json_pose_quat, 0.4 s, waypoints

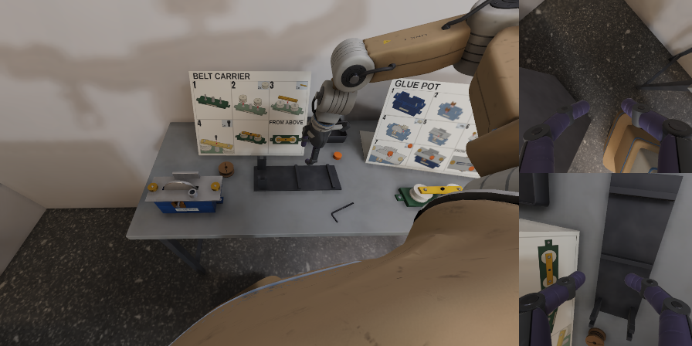R 403 -383 963, 23 -6 -97, -90 36 -24, 46, tips 0 -32 146, 0 30 147. L 350 431 1022, 32 14 -94, 41 -91 0, 36, tips 0 27 146, 0 -26 146. Base. Head -29 53. Camera 82 -35 1440, 53 -29 -80, -48 -88 0
{"right": {"position": [0.403, -0.383, 0.963], "rotation": [0.081, -0.558, 0.821, -0.091], "gripper": 0.046, "thumb": [0.000, -0.032, 0.146], "index": [0.000, 0.030, 0.147]}, "left": {"position": [0.350, 0.431, 1.022], "rotation": [0.036, -0.962, -0.208, -0.173], "gripper": 0.036, "thumb": [0.000, 0.027, 0.146], "index": [0.000, -0.026, 0.146]}, "base": [0.000, 0.000, 0.000], "head": [-0.499, 0.920]}

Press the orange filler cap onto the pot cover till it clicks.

{"right": {"position": [0.400, -0.497, 0.940], "rotation": [0.007, -0.827, 0.537, -0.165], "index": [0.000, 0.031, 0.147]}, "left": {"position": [0.350, 0.431, 1.021], "rotation": [0.036, -0.962, -0.208, -0.172], "gripper": 0.037, "thumb": [0.000, 0.026, 0.146], "index": [0.000, -0.026, 0.147]}, "base": [-0.001, 0.000, -0.001]}
